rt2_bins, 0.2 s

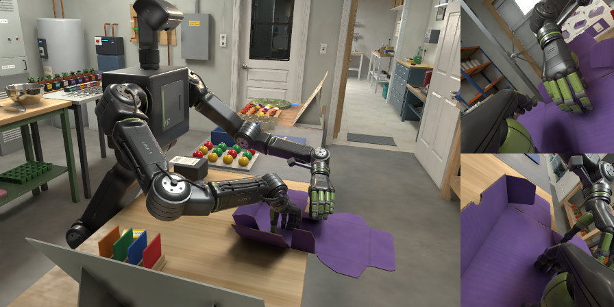R 488 -69 17, 0 1 -100, 31 95 1, 57, tips 15 11 124, 21 83 126, 4 84 126, -13 84 121, -27 86 109. L 584 9 51, 2 -44 -90, -14 89 -44, 96, tips 16 9 124, 21 -104 125, 4 -104 125, -12 -104 122, -28 -102 103. Base. Camera 594 -1028 617, -26 90 -34, 96 29 3

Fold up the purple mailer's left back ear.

0 128 128 128 128 128 128 105 128 128 128 128 127 127 128 128 128 128 128 128 128 128 128 128 148 156 118 133 128 1 128 128 128 128 128 128 128 128 128 128 128 128 128 128 128 128 128 128
